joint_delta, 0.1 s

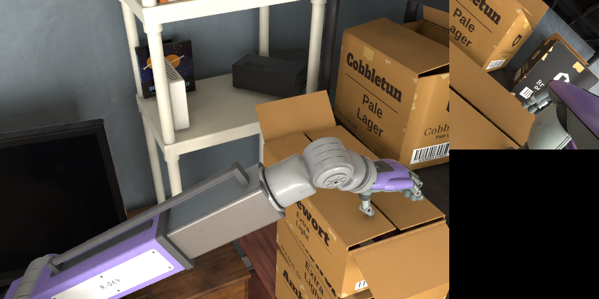R joints 93 120 172 22 -69 -22, 121 -714 113, 11 -29 -95, 34 -89 31, 67, tips 14 6 122, 21 88 123, 4 88 123, -12 89 120, -28 90 104. Torso joints 674. Camera -482 -395 669, 82 -1 -57, -4 -100 -5

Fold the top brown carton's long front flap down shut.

R499490496499511497499t500502499i500500500r500500500l500500500
